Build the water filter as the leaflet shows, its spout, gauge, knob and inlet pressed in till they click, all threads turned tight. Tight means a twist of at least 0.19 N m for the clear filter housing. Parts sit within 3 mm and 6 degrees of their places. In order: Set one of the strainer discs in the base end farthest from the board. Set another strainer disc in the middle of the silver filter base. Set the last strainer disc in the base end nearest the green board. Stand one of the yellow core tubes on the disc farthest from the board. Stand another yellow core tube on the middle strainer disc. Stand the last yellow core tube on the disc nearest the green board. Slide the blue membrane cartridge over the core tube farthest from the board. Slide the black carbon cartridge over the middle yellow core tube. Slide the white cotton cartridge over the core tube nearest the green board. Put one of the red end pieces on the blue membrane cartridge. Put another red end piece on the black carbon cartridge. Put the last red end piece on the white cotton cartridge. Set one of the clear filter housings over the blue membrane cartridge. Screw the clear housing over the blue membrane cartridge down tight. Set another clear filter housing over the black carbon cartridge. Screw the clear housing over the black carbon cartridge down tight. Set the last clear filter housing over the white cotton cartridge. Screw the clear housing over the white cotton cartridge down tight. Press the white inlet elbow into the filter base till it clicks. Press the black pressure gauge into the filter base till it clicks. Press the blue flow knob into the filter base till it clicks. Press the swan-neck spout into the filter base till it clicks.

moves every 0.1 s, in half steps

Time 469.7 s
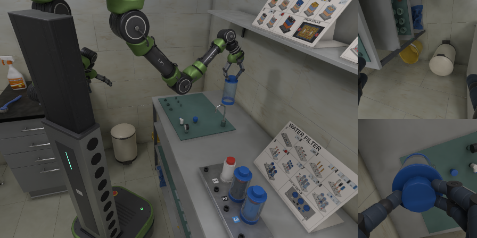C534 R581620548501600501401501489035t500474644i512526646m488526646e503612504 L376658578534590527407537494126t500575645i512426647m488426647e340624487

R544518356498528500500
R544518356500528500500
R544520356500528500500
R544518356500528500500
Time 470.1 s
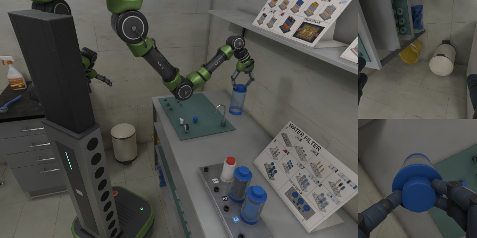C534 R589623522500600500400500507035t500474644i512526646m488526646e505615495 L376658578534590527407537494126t500575645i512426647m488426647e340624487

R542518362498526500500
R538516374498524500500
R530512396498520500500
R522508420500516498500
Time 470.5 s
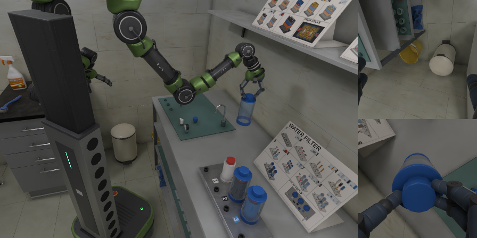C534 R596626502500600500402500520035t500474644i512526646m488526646e507615487 L376658578534590527407537494126t500575645i512426647m488426647e340624488

R512504450500510498500
hold
hold
hold
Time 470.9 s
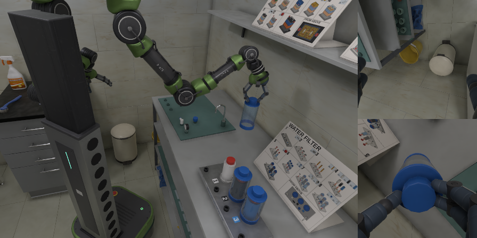C534 R598627496500600500403500524035t500474644i512526646m488526646e508615484 L376658578534590527407537494126t500575645i512426647m488426647e340624488

hold
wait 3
R494496500
hold
hold
